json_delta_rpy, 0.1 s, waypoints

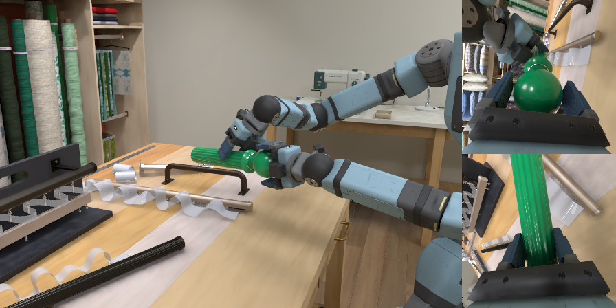R 684 -394 202, 47 -35 -81, -88 -18 -44, 49. L 645 -247 217, 27 -95 -15, -12 12 -99, 85. Camera 1147 711 546, -37 -89 -27, -92 39 0

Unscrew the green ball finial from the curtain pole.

{"right": {"position": {"x": -0.4, "y": 0.3, "z": 1.3}, "rotation": {"roll": -0.3, "pitch": 0.0, "yaw": 0.4}, "grip": 0.42}, "left": {"position": {"x": 0.1, "y": 0.7, "z": 0.5}, "rotation": {"roll": -7.1, "pitch": 27.5, "yaw": 2.5}, "grip": 0.47}}
